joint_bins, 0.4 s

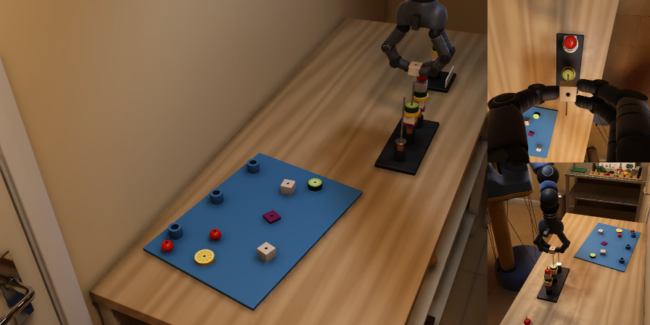R joints 12 136 -84 87 -23 47 -69, 82 -1067 212, 1 1 -100, -83 55 0, 24, tips 0 -25 158, 15 21 160, -15 21 160. Torso joints 672. Base. Camera 546 177 897, -3 -81 -58, -99 9 -8

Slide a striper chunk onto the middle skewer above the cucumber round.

129 127 127 128 129 127 128 14 128 128 128 128 128 128 128 128 128 128 128 128 128
